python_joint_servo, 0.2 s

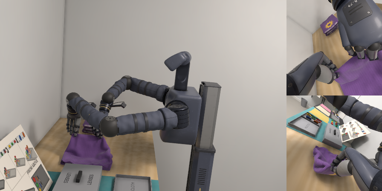R joints 97 30 -101 110 93 -39 3, 452 47 927, -1 10 -100, 24 97 9, 0, tips 12 39 125, 18 51 126, 4 51 126, -13 47 122, -27 49 109. L joints 81 24 -72 75 95 -77 -37, 589 53 927, -1 14 -99, -10 99 14, 1, tips 15 -32 125, 19 -49 125, 3 -48 126, -12 -47 122, -28 -49 109. Torso joints 625. Base. Camera 228 1734 1536, 1 -98 -21, -100 -3 9
right.servo_j([1.692, 0.524, -1.759, 1.912, 1.618, -0.676, 0.060])
right.gripper.move(0.000)
right.move_thumb(0.012, 0.039, 0.125)
right.move_index(0.018, 0.051, 0.126)
right.move_middle(0.004, 0.051, 0.126)
right.move_ring(-0.013, 0.047, 0.122)
right.move_little(-0.027, 0.049, 0.109)
left.servo_j([1.405, 0.423, -1.259, 1.302, 1.652, -1.352, -0.646])
left.gripper.move(0.001)
left.move_thumb(0.015, -0.032, 0.125)
left.move_index(0.019, -0.049, 0.125)
left.move_middle(0.003, -0.048, 0.126)
left.move_ring(-0.012, -0.047, 0.122)
left.move_little(-0.028, -0.049, 0.109)
torso.move(0.625)
base.move(0.000, 0.000, 0.000)

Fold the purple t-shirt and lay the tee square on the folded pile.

right.servo_j([1.664, 0.565, -1.776, 1.930, 1.601, -0.659, 0.029])
right.move_thumb(0.018, 0.063, 0.115)
right.move_index(0.019, 0.037, 0.120)
right.move_middle(0.004, 0.044, 0.122)
right.move_ring(-0.013, 0.048, 0.122)
left.servo_j([1.386, 0.390, -1.275, 1.288, 1.622, -1.322, -0.637])
left.gripper.move(0.000)
left.move_thumb(0.017, -0.055, 0.117)
left.move_index(0.020, -0.036, 0.120)
left.move_middle(0.004, -0.041, 0.123)
left.move_little(-0.027, -0.049, 0.109)
